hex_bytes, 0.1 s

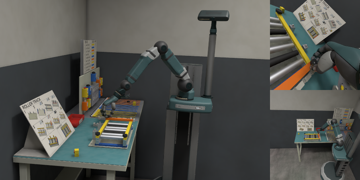R -159 534 1807, -3 100 -5, -95 -5 -31, 17, tips 9 29 123, 21 58 125, 2 63 125. Base. Camera 628, 1 19 98, 100 -4 0

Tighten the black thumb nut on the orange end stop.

7F680080080588A8B6FFF800800800800800800800800800800800800
